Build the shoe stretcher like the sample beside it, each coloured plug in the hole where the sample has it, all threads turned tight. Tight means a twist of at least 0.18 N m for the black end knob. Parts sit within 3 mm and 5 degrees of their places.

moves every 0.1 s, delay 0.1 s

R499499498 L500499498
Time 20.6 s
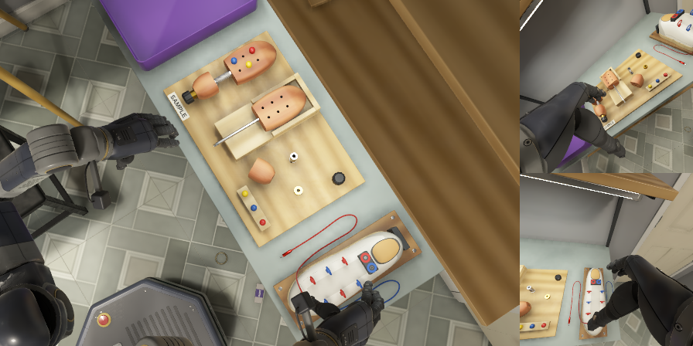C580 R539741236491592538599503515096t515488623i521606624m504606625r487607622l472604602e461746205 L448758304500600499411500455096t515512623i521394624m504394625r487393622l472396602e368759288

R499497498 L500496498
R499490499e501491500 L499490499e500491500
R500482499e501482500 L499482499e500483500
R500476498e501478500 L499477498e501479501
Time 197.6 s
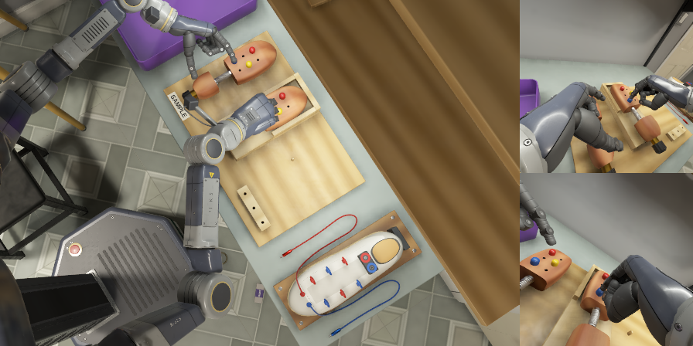C580 R507806343523592530576464554000t521544580i517552625m506544575r490540566l478539560e477780234 L477799366533557425409500460059t515504625i515403625m506456574r490460566l479461560e378779345

R508487504i501494498
R513486506i501496499
R517492508i500499500
R520496510i499503501e506484511
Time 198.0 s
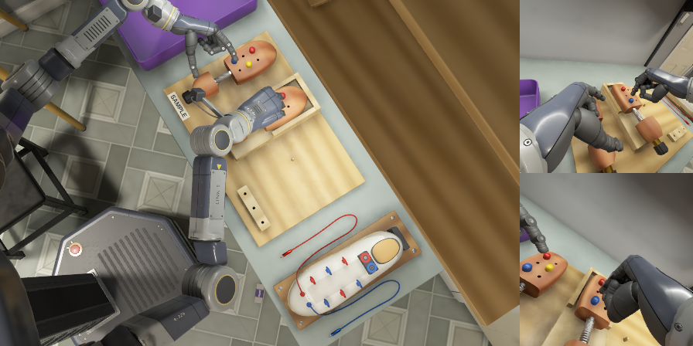C580 R511802345521594527577467555000t521544580i518545623m506544575r490540566l478539560e479776237 L477799366533557425409500460059t515504625i515403625m506456574r490460566l479461560e378779345

R518499509
R513499505
R506499501
hold
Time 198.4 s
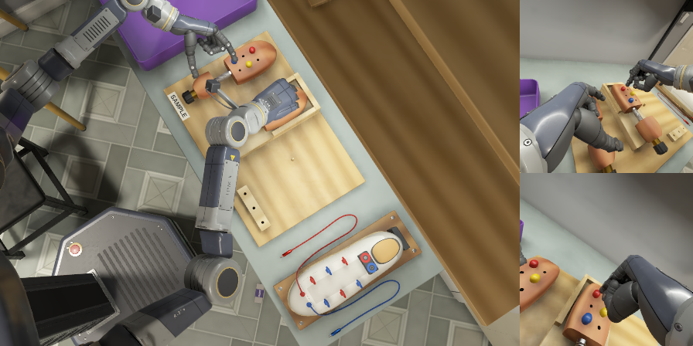C580 R518802349521594527577467555000t521544580i517546624m506544575r490540566l478539560e480771241 L477799366533557425409500460059t515504625i515403625m506456574r490460566l479461560e377779345

hold
hold
R500503500
R500507501
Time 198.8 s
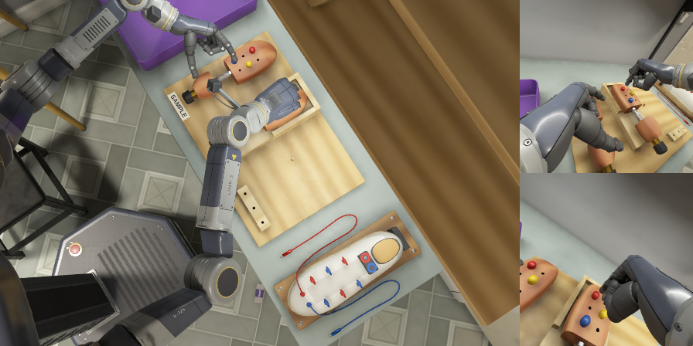C580 R519802349521594528577467555000t521544580i517546624m506544575r490540566l478539560e480771241 L477799366533557425409500460059t515504625i515403625m506456574r490460566l479461560e377779345

R499508500
R499508499
R500509498
R499510498
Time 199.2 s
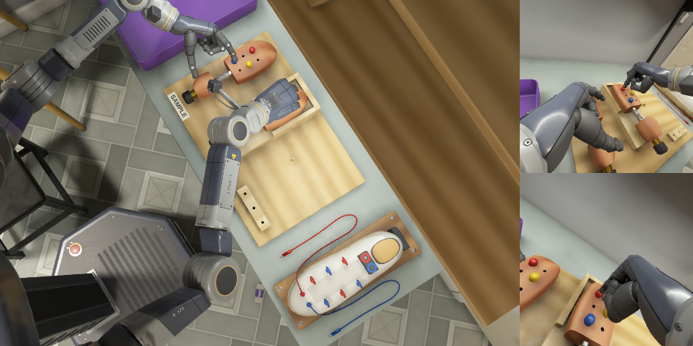C580 R519805350521594528577467555000t521544580i517546624m506544575r490540566l478539560e479772242 L477799366533557425409500460059t515504625i515403625m506456574r490460566l479461560e377779345

R499516496i500502501
R500521495i500502501
R501527494
R502530494i500498499
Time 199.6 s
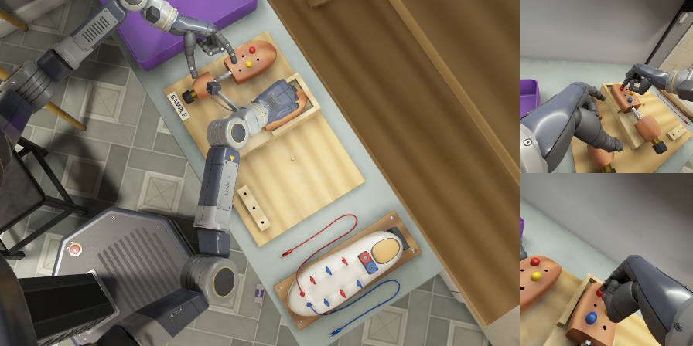C580 R518806350522593530576465555000t521544580i517551625m506544575r490540566l478539560e479773242 L477799366533557425408500460059t515504625i515403625m506456574r490460566l479461560e378779345

R502534493i500497499
R502536493i500498499
R503536493
R504535493i500497499
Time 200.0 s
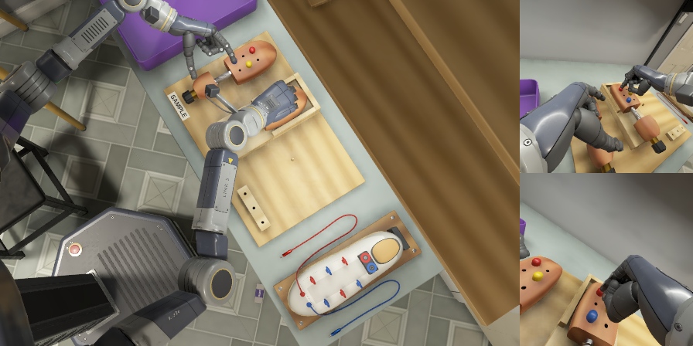C580 R518806350523592532575462554000t521544580i517551625m506544575r490540566l478539560e478773241 L477798365533557425408501460059t515504625i515403625m506456574r490460566l479461560e378779345

R504527494
R504517495i500497499
R504505497i500496499
R503494498i500497499
